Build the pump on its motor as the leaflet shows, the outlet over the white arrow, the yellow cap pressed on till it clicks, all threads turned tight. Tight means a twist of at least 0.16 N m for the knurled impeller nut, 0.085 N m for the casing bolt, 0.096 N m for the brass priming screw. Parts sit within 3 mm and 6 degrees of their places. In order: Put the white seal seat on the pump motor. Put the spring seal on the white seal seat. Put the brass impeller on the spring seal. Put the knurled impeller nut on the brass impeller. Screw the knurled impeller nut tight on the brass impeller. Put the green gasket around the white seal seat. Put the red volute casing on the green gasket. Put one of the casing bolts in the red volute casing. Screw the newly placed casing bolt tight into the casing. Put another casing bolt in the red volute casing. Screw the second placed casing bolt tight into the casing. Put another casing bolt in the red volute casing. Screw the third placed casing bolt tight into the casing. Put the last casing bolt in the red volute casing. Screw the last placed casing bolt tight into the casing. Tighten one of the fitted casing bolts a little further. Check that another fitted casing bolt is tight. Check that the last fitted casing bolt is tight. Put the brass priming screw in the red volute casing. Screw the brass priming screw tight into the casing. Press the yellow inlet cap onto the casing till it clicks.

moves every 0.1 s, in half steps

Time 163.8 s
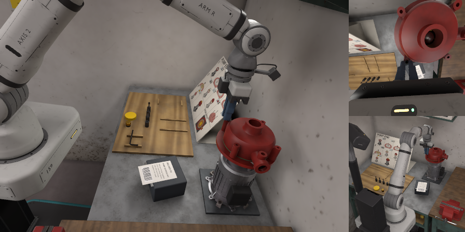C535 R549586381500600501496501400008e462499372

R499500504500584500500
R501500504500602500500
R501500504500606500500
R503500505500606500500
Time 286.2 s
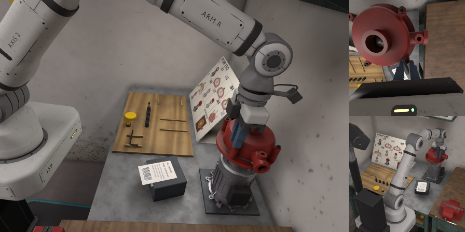C535 R549586353500600500502500400013e462499361

R499500496500458500500
R501498496500418500500
R503498496500402500500
R503500494500400500500
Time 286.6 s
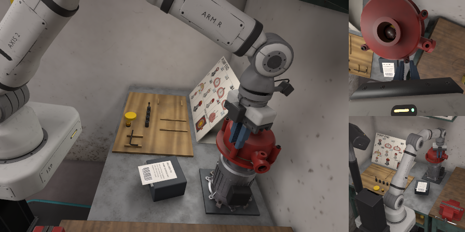C535 R550586352500600500550500413013e463499360

R503500494500398500500
R505500497500398500500
R504500499500398500500
R504500499500404500486
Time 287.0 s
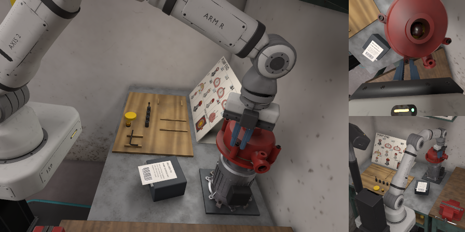C535 R551587351500600500596500472013e463500360

R502498500500440500500
hold
hold
R498500500500500500500
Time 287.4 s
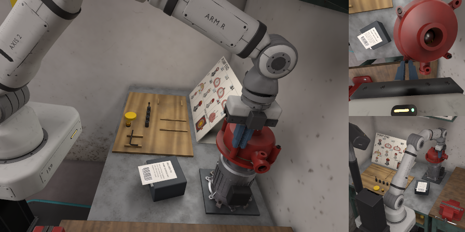C535 R551586351500600500600500499008e464500360

hold
R498500500500506500500
R496500501500542500500
R494500501500580500500
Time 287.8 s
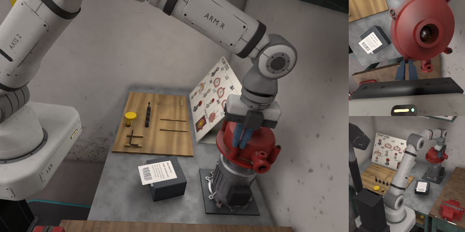C535 R551586351500600500597500477008e464500360

R493500503500598500500
R493500503500600500500
R495500503500600500500
R495500505500600500500
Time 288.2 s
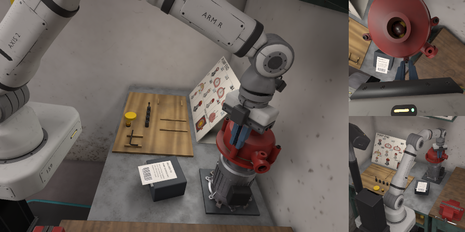C535 R550587352500600500555500417008e463499360

R497500506500600500500
R497500506500594500510
R497500504500560500505
hold
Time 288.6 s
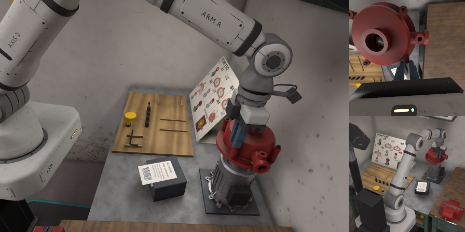C535 R549587353499600500504500400013e462499361

hold
hold
hold
R503498496500458500500
R503498494500418500500
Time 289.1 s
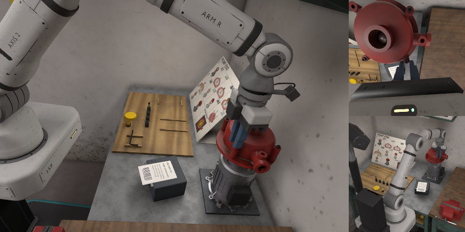C535 R550586352500600500525500403013e463499361

R503500494500402500500
R503500496500400500500
R503500496500400500500
R503498496500400500500
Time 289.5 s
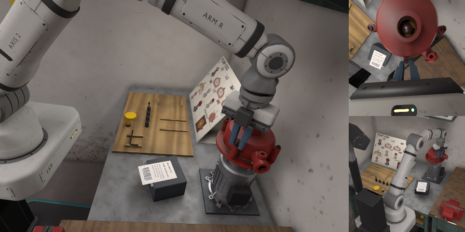C535 R550587352500600500584500446013e463500360

R505498497500400500500
R504500499500408500487
R502500500500442500500
hold
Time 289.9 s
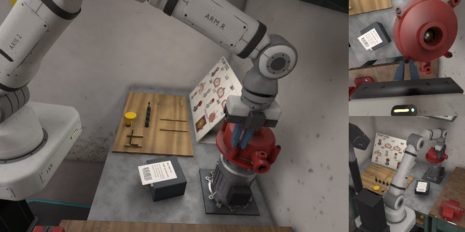C535 R551587351500600500600500497009e464500360

R500498500
hold
hold
R498500500500506500500
R496500499500540500500
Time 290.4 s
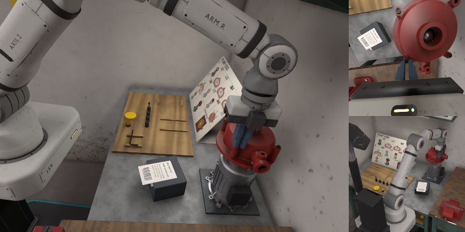C535 R551587351500600500600500495008e464500360

R494500501500578500500
R494500501500596500500
R495500503500598500500
R495500503500598500500
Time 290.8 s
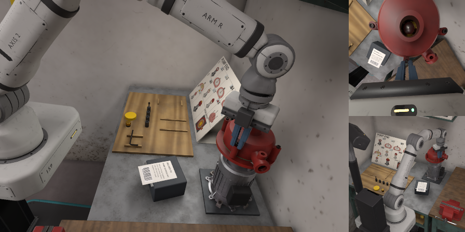C535 R550587352500600500576500435008e463500360

R497500506500598500500
R497500506500598500500
R499500504500592500510
R500500502500558500506
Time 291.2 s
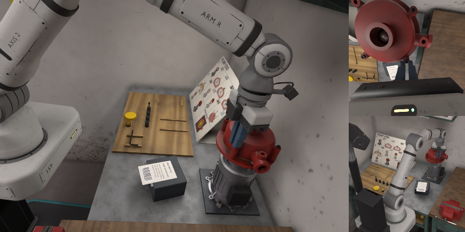C535 R549587353500600500515500401008e462499361

hold
hold
R500498500502492500500
R500498498502458500500
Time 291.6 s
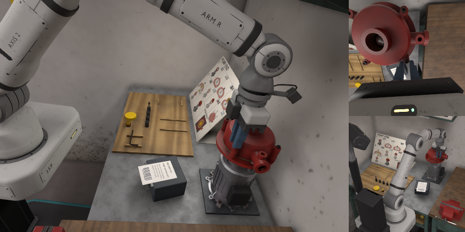C535 R549587353500600500508500400014e463499360

R501500496500422500500
R501500496500404500500
R503500496500400500500
R505500495500400500500
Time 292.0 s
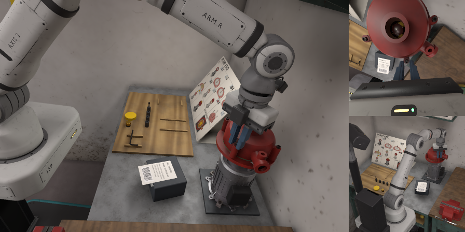C535 R550587352499600501567501426014e463500360

R505500497500400500500
R504498499500402500500
R504498499500408500486
R502500498500442500500
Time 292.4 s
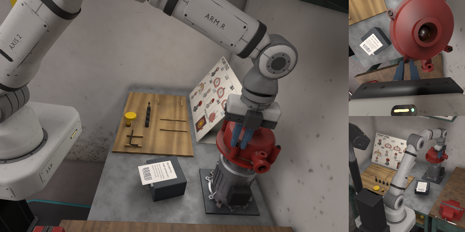C535 R551586351499600500599501490014e464500360

hold
R500498500500498498500
hold
R498498500500500500500
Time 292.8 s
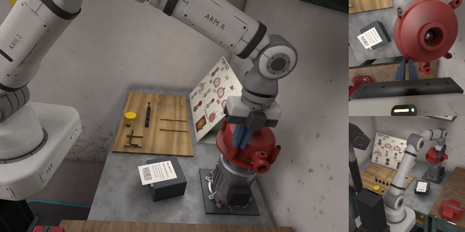C535 R551587351500600500600500499008e464500360

R498498500500506500500
R496498501500542500500
R494498501500580500500
R494500501500596500500
